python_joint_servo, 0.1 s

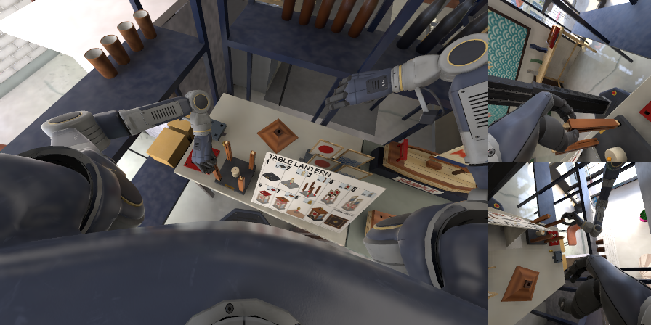R joints 65 74 -72 87 111 -81 -101, 502 -238 403, 47 17 -86, -35 94 0, 35, tips 15 22 124, 24 72 125, 6 72 126, -10 40 66, -21 39 59. L joints 49 66 -104 90 102 -100 -158, 308 162 219, -11 -41 -91, 96 -27 0, 16, tips 15 -31 124, 24 -62 125, 6 -61 126, -10 -42 58, -22 -41 52. Torso joints 749. Base. Head 8 67. Camera 91 7 806, 38 5 -92, 14 -99 0
right.servo_j([1.129, 1.286, -1.252, 1.519, 1.934, -1.415, -1.761])
right.gripper.move(0.035)
right.move_thumb(0.015, 0.022, 0.124)
right.move_index(0.024, 0.072, 0.125)
right.move_middle(0.006, 0.072, 0.126)
right.move_ring(-0.010, 0.040, 0.066)
right.move_little(-0.021, 0.039, 0.059)
left.servo_j([0.854, 1.145, -1.810, 1.573, 1.785, -1.748, -2.761])
left.gripper.move(0.016)
left.move_thumb(0.015, -0.031, 0.124)
left.move_index(0.024, -0.062, 0.125)
left.move_middle(0.006, -0.061, 0.126)
left.move_ring(-0.010, -0.042, 0.058)
left.move_little(-0.022, -0.041, 0.052)
torso.move(0.749)
base.move(0.000, 0.000, 0.000)
head.move(0.137, 1.171)

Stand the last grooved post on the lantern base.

right.move_index(0.024, 0.071, 0.125)
right.move_middle(0.006, 0.072, 0.125)
left.servo_j([0.849, 1.141, -1.810, 1.569, 1.783, -1.745, -2.760])
left.gripper.move(0.001)
left.move_thumb(0.015, -0.038, 0.122)
left.move_index(0.023, -0.059, 0.124)
left.move_middle(0.006, -0.057, 0.124)
left.move_ring(-0.010, -0.041, 0.058)
left.move_little(-0.021, -0.041, 0.053)
